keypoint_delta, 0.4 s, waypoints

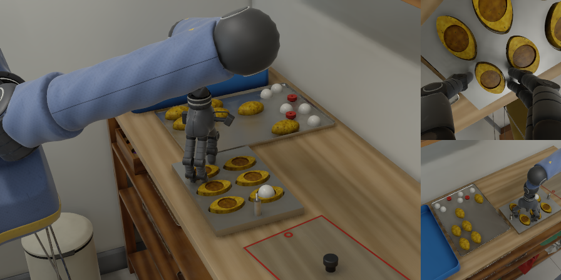R -70 915 1571, 1 100 1, -35 1 -94, 72, tips 0 -49 177, 15 45 178, -15 47 178. Base. Camera 958, -3 47 88, 100 6 0

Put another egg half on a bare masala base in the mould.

R509445524497501506502501494t500500500i500501500m500499500 B500500500
